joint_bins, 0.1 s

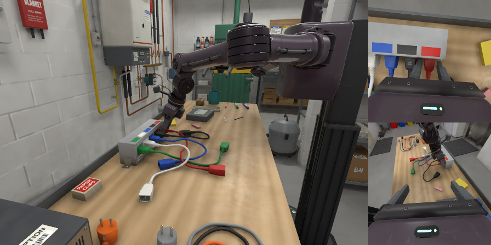R joints 49 57 -31 125 -65 18 -107, 428 -48 247, 11 85 -52, 99 -14 -1, 110. L joints 92 55 -101 100 -65 -17 -44, 571 265 51, 38 3 -92, 6 -100 0, 37. Torso joints 698. Camera 244 988 348, 30 -90 -32, -95 -32 0

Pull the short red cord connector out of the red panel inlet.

128 128 128 128 128 128 128 255 128 128 128 128 128 128 128 86 128
